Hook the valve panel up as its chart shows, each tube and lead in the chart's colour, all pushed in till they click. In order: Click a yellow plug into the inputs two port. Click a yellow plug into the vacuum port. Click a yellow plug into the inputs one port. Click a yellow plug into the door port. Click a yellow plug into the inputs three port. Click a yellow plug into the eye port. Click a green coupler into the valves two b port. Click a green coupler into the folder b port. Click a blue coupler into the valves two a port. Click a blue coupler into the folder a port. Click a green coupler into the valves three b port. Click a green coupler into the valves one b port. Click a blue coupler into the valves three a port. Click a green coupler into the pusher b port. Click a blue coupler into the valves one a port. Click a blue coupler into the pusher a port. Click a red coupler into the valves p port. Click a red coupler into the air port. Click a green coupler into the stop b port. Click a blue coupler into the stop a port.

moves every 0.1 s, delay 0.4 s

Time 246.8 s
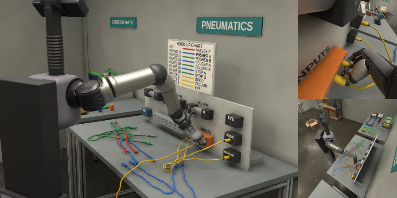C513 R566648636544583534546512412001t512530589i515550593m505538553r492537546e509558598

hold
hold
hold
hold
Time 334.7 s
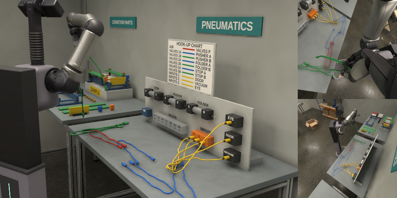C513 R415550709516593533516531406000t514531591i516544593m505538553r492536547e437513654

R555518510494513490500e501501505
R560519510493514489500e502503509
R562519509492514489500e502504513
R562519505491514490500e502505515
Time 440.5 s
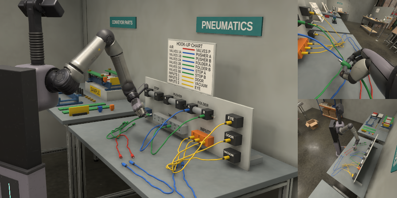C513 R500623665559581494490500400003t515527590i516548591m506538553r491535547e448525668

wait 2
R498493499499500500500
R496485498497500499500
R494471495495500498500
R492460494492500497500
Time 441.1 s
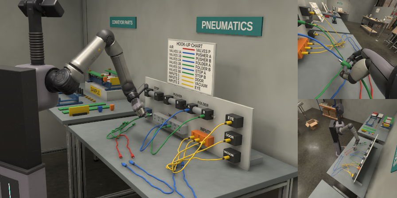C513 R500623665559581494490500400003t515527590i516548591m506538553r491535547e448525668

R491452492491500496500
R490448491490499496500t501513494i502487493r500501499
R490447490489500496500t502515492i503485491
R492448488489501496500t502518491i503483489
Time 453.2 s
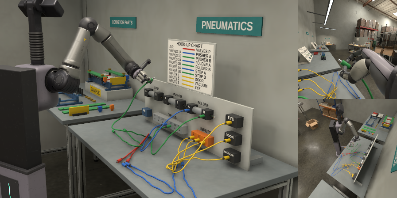C513 R503573638569552450468460414003t514527590i518547592m506538553r491536547e429511662

hold
hold
hold
hold
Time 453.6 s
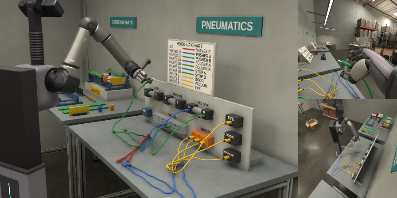C513 R503573638569552450468460414003t513528590i518547592m506538553r491536547e429511662

Rt504511495
hold
hold
hold
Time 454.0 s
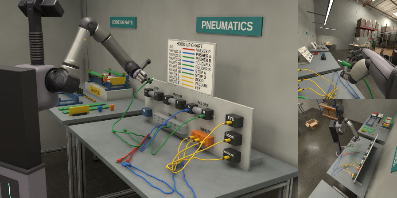C513 R503573638569552450468460414003t513528590i518547592m506538553r491536547e429511662

hold
hold
hold
hold
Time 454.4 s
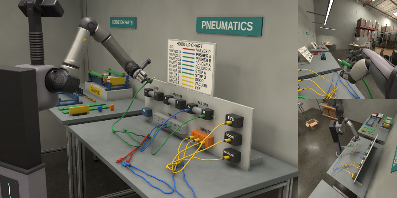C513 R503573638569552450468460414003t515527590i518547592m506538553r491536547e429511662

hold
hold
hold
hold
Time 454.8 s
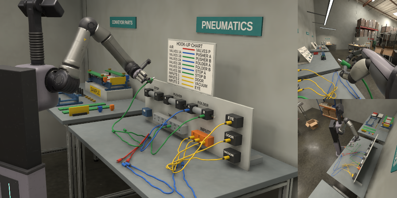C513 R503573638569552450468460414003t515527590i518547592m506538553r491536547e429511662

hold
hold
hold
hold
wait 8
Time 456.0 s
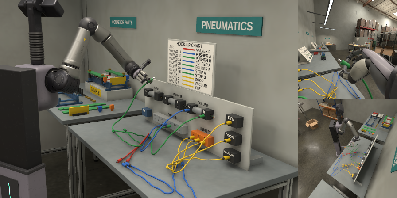C513 R503573638569552450468460414003t516527590i518547592m506538553r491536547e429511662

hold
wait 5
Rt503512495i500488492
hold
hold
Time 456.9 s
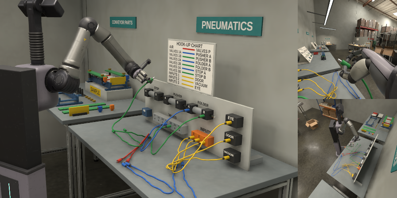C513 R503573638569552450468460414003t516527590i518547592m506538553r491536547e429511662

Ri502489494
hold
hold
hold
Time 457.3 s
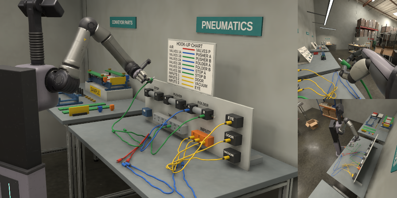C513 R503573638569552450468460414003t517527590i515547592m506538553r491536547e429511662

hold
hold
hold
Rt500511495i503488493
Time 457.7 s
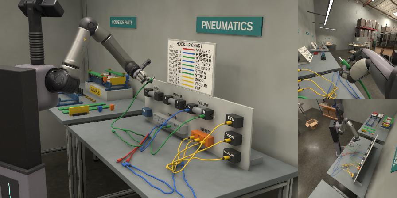C513 R503573638569552450468460414003t518527590i515548592m506538553r491536547e429511662

hold
hold
hold
hold
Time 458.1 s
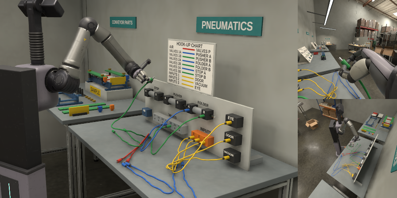C513 R503573638569552450468460414003t518527590i515548592m506538553r491536547e429511662

hold
Rt499511495i503488492
hold
hold
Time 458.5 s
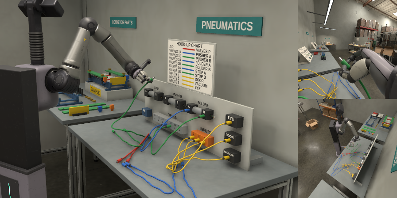C513 R503573638569552450468460414003t518527590i515548592m506538553r491536547e429511662

hold
hold
hold
hold
hold
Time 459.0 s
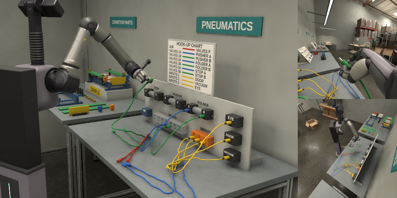C513 R503573638569552450468460414003t517527590i515548592m506538553r491536547e429511662

R498495507501500499500
R497491515502499498500
R497485528503497497500t499511495
R496480539505496496500
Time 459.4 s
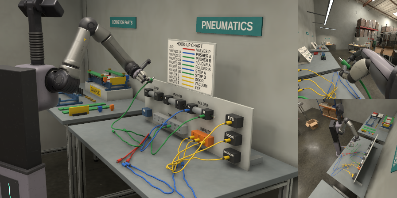C513 R503573638569552450468460414003t517527590i515548592m506538553r491536547e429511662

R496475548506496495500
R495473552507495494500
R495472554507495494500
R495472554507495494500e485501513
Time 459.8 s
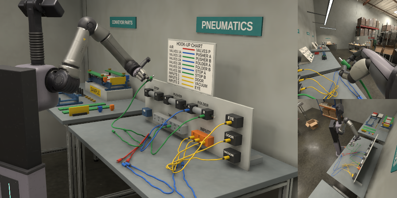C513 R503569646572552453469463412003t516527590i515548592m506538553r491536547e426510663

R495472554507495494500
R495472554507495493500
R494472554507495493500
R493471553506494493500
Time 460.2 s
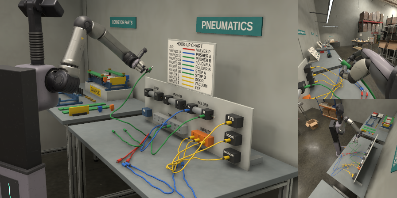C513 R502561662577550461472472408003t516527590i515548592m506538553r491536547e421510666

R490468550504493491500
R487466547502493490500t500514494i503485490
R483463545500492488500t500513494i503486490
R481462544498491487500t500511495i503488492
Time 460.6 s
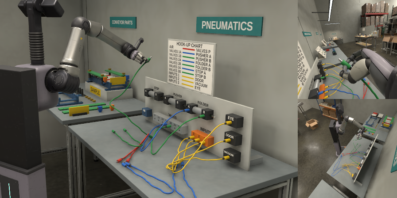C513 R501552681583547469475482405003t515527590i515548592m506538553r491536547e418512672

R480461543498491486500
R480461542498491485500
R481461542498491485500
R481462542498491485500t501514493i503486490e493508513
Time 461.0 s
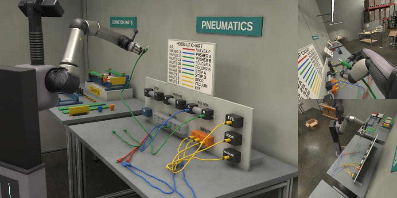C513 R497540698590538478481486403003t514527590i516547592m506538553r491536547e413513677

R481464541499490487500t502516492i504484488
R481467540500489488500t503518490i504482486
R480473538500488490500t504520488i505481485e497506507
R479478538501486492500t504523486i505479483e498504504
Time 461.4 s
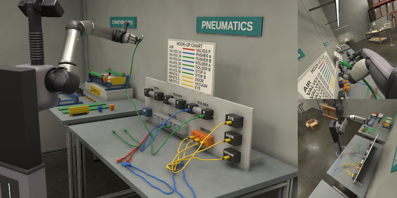C513 R490524714597519488490486401003t514527590i515547592m506538553r491536547e408516682

R480483536501485494500e502501501
R481485536502484495500e501501501
R481486535502484495500e503501501
R480486535502484495500e501502503
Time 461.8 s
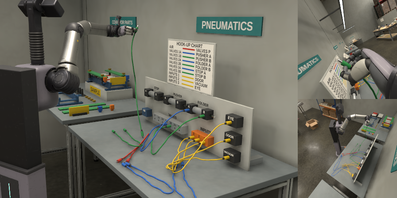C513 R484515727600508499500487401002t514528590i516547591m506538553r491536547e407518685

R480486535502484496500e501503504
R480486536502484496500e502505505
R481487536503484496500t505521488i505480485
R481487536503484496500t505523486i505479483
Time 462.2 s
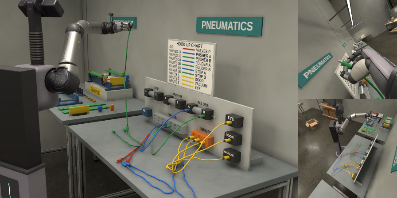C513 R477509741598501520520488403002t513528590i516547591m506538553r491536547e408519686

R482487535503484496500t505523485e502508508
R482488532503485496500e502508509
R486489525502488497500e503507507
R490492518502491498500e502506506
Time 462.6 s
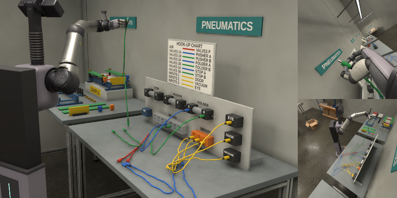C513 R471505753593497535535490407002t513528590i516547591m506538553r491536547e408521688

R493495510t505521487i505480484
Rt505522487i505479484
Rt505523486i505479483
Rt505523485
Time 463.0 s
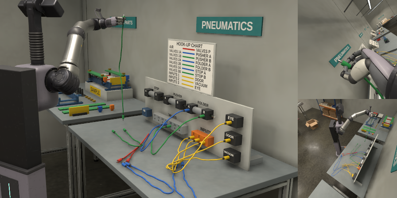C513 R466501764586492550549491413002t513528590i516547591m506538553r491536547e409524691

hold
hold
hold
R500499499
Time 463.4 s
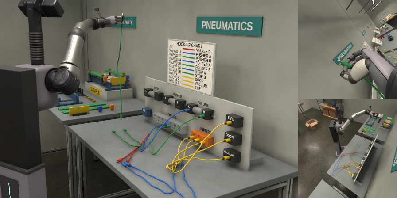C513 R465501766585491552552492415002t513528590i516547591m506538553r491536547e409525692

R500499498
hold
hold
hold
